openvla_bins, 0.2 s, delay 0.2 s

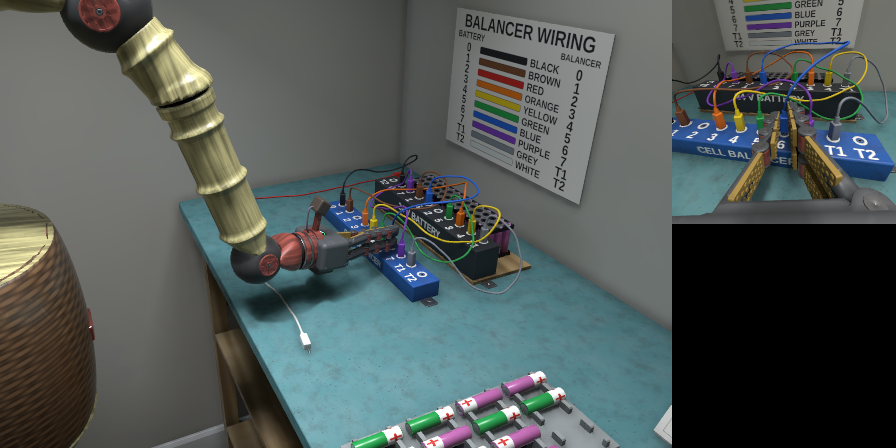R 93 21 1077, 80 -12 59, 59 36 -72, 11. Base. Camera 576, 0 -89 -45

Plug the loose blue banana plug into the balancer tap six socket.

129 125 127 130 129 125 0 128 128 128
